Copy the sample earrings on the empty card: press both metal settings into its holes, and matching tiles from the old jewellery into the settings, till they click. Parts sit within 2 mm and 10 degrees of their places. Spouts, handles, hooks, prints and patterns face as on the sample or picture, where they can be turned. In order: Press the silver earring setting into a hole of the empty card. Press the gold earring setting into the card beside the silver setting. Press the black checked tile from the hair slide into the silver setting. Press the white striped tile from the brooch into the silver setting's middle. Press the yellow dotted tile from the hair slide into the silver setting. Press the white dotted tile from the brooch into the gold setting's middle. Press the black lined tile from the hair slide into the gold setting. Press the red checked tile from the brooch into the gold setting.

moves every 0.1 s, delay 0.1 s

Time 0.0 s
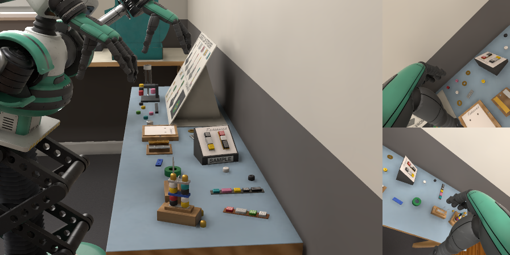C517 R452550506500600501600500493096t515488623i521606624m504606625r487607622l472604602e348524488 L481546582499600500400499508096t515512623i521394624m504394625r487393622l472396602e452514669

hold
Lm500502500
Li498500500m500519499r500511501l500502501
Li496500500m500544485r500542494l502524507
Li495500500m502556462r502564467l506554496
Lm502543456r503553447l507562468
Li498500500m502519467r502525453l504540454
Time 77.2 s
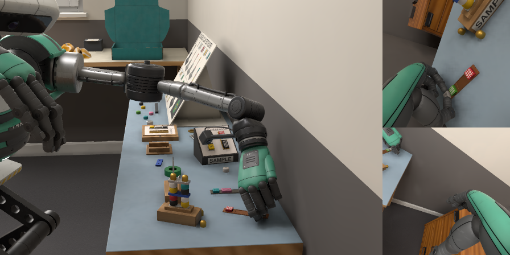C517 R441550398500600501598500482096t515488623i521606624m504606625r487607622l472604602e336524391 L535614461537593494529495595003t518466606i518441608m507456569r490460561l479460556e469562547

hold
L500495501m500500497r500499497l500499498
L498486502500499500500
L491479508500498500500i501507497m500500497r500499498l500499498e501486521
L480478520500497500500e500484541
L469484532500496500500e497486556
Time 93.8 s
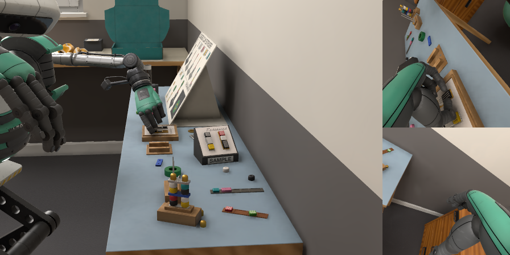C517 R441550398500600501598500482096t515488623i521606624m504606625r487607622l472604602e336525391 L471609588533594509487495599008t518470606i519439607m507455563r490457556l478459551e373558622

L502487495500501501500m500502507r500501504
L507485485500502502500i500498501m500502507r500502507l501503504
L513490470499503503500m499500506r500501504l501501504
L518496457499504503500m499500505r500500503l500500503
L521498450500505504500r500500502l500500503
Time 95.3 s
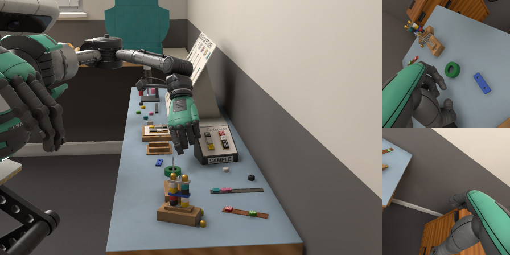C517 R441550398500600501598500482096t515488623i521606624m504606625r487607622l472604602e336524391 L494605529518598504508494600010t518471606i518436608m506457574r490460566l479461560e437553614

L523499446500505503500
L523499446500505503500e541497453
L522499447500505504500e537497449
L523499447500505504500e533499445
L523499446500505503500e528502441
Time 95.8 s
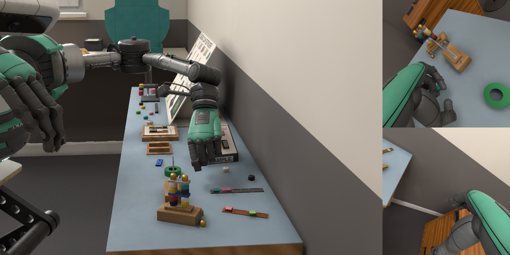C517 R441550398500600501598500482096t515488623i521606624m504606625r487607622l472604602e336524391 L505605501510599504517494598010t518471606i518436608m506457574r490460566l479461560e459552591

L523500446500505503500e523503437
L522500448501505503500e517503434
L521503451501505503500e512505432
L518508461501504502500e505507441
L512516475500503502500e501510458
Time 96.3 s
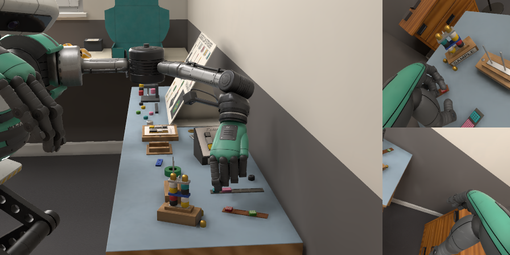C517 R441550398500600501598500482096t515488623i521606624m504606625r487607622l472604602e336524391 L516605475503600505526494596010t518471606i518436608m506457574r490460566l479461560e470553558

L506515489e499508478
L502510497
hold
L500500501
hold
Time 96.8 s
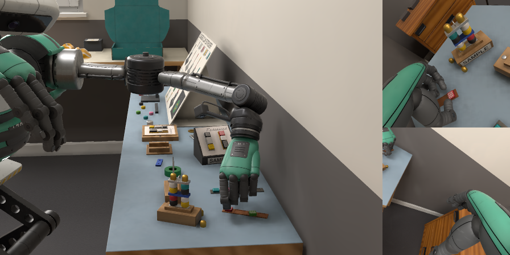C517 R441550398500600501598500482096t515488623i521606624m504606625r487607622l472604602e336524391 L518610468501600505529495596010t518471606i518436608m506457574r490460566l479461560e469556546

hold
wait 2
L501499501
hold
L500499500
hold
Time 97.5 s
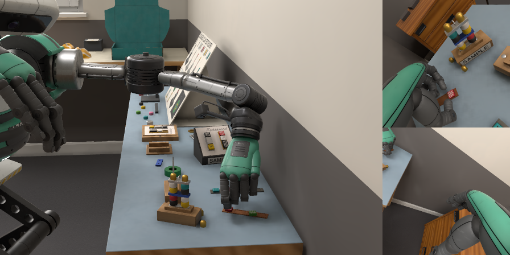C517 R441550398500600501598500482096t515488623i521606624m504606625r487607622l472604602e336524391 L519610468502600505528495596010t518471606i518436608m506457574r490460566l479461560e470556546

hold
L498503499
L496507497
L497509498
L499508499
L500505500
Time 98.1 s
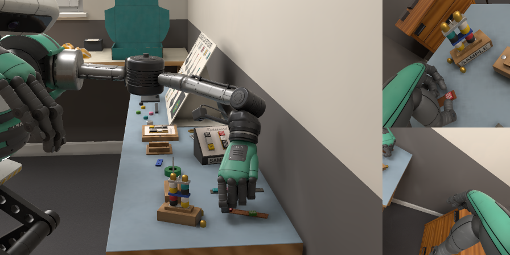C517 R441550398500600501598500482096t515488623i521606624m504606625r487607622l472604602e336524391 L518612467502600505529495596010t518471606i518436608m506457574r490460566l479461560e469557547

hold
hold
Lt500495500i500505500
hold
Li500505500
Lt500498500i501505500
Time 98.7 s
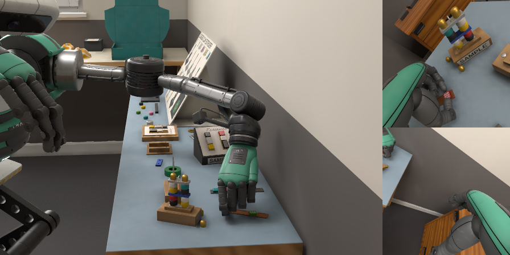C517 R441550398500600501598500482096t515488623i521606624m504606625r487607622l472604602e336524391 L518614467502600505529495596005t518468607i518439608m506457574r490460566l479461560e469558546

Li501505500
Lt500503499i500501499
Lt500499498i500502498m500500499r500500499l500500499
Lt501496497i501503497m500500497r500500497l500500497
Lt501493497i501506497l501500497
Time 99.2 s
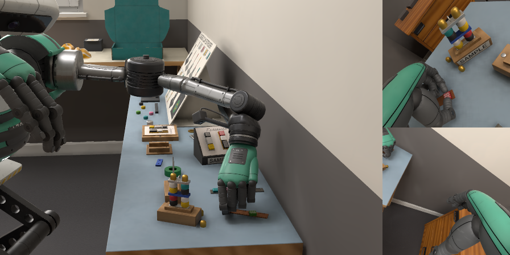C517 R441550398500600501598500482096t515488623i521606624m504606625r487607622l472604602e336524391 L518614467502600505529495596004t518468606i518442608m506457574r490460566l479461560e469558546

Li501507497m500500497r500500497
Lm500500497r500500497l501499497
Lm500500497
Lm500500497r500500497
Lm500500497r500500497l500500498
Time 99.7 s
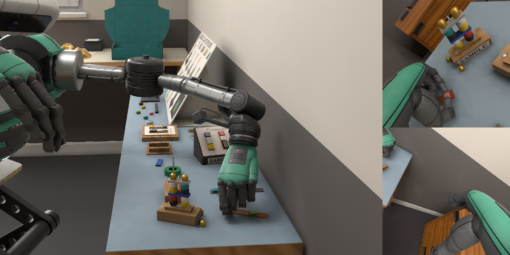C517 R441550398500600501598500482096t515488623i521606624m504606625r487607622l472604602e336524391 L518614467502600505529495596003t518467606i518442608m506457569r490460561l479460555e469558546

hold
Lt500494497m500500497r500499497l500500498
hold
L499500500
L499501500m500499498r499499499l500499499
